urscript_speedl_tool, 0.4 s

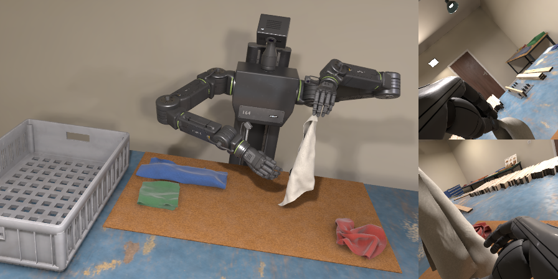R 299 665 1288, 90 41 17, 19 0 -98, 45, tips 13 10 105, 18 68 105, 3 68 105, -11 69 102, -23 70 91. L 389 452 1271, -20 85 -49, 31 53 79, 0, tips 12 -37 105, 16 -47 106, 3 -47 106, -11 -40 102, -23 -41 92. Base. Camera 807, 4 41 91, 99 -10 0

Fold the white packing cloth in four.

speedl(in_tool([0.000, 0.005, 0.002, 0.06, 0.00, -0.02]), a=5) # right
rq_move(113) # right
set_thumb([0.000, 0.000, 0.000]) # right
set_index([0.000, 0.000, 0.000]) # right
set_middle([0.000, 0.000, 0.000]) # right
set_ring([0.000, 0.000, 0.000]) # right
set_little([0.000, 0.000, 0.000]) # right
speedl(in_tool([0.000, 0.000, 0.000, 0.00, 0.00, 0.00]), a=5) # left
rq_move(255) # left
set_thumb([0.000, 0.000, 0.000]) # left
set_index([0.000, 0.000, 0.000]) # left
set_middle([0.000, 0.000, 0.000]) # left
set_ring([0.000, 0.000, 0.000]) # left
set_little([0.000, 0.000, 0.000]) # left
set_base([0.000, 0.000, 0.000])
